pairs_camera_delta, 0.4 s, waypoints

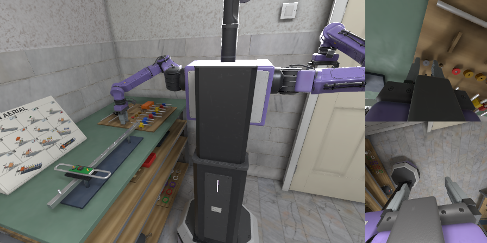R 697 -217 895, 5 89 45, 96 8 -28, 94. L -385 -3 1155, 5 89 45, 21 -45 87, 32. Base. Camera 1315, -5 -89 -45

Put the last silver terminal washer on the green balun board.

L: position x=+0 y=+3 z=+2 | base forward=+0 left=+0 turn_left=+0.0
